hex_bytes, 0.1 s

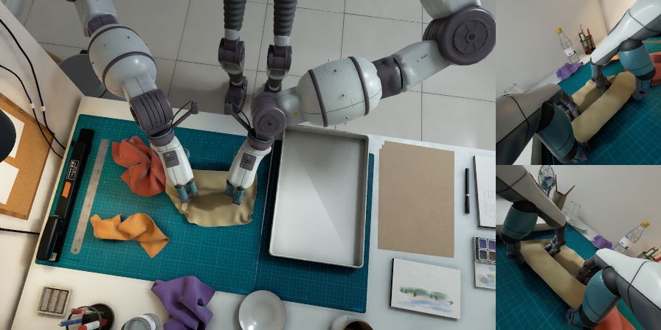R -160 1014 268, 7 100 -1, 22 -3 -97, 61, tips 22 17 153, 30 99 155, 6 98 154. L -18 1011 262, -7 100 -1, 31 3 95, 58, tips 22 -18 153, 30 -96 154, 6 -96 154. Base. Camera 1038, 1 96 29, 100 -1 0

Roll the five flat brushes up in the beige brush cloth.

8057F58018008008008D58008158008007EC8008007F07FD7FD8098058008008008D3800800800800800800800800800800800800
